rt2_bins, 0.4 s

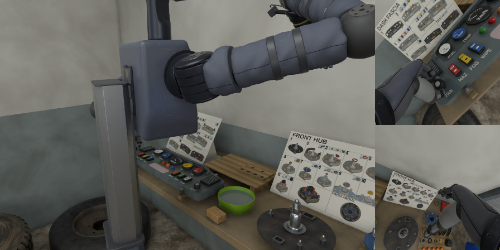R 490 -165 1438, 0 0 -100, 100 0 0, 96, tips 15 -12 123, 21 106 124, 4 106 125, -13 107 122, -28 104 102. L 94 703 944, 1 0 -100, -100 0 -1, 14, tips 16 -26 124, 16 -66 125, 6 -45 62, -10 -43 56, -22 -42 51. Base. Camera -215 -793 1492, 39 88 -27, 91 -41 -3

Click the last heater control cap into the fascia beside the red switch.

0 128 128 128 128 128 128 0 128 128 128 128 128 128 128 128 128 128 128 128 128 128 128 127 128 126 132 128 128 255 128 128 128 128 128 128 128 128 128 128 128 128 128 128 128 128 128 128
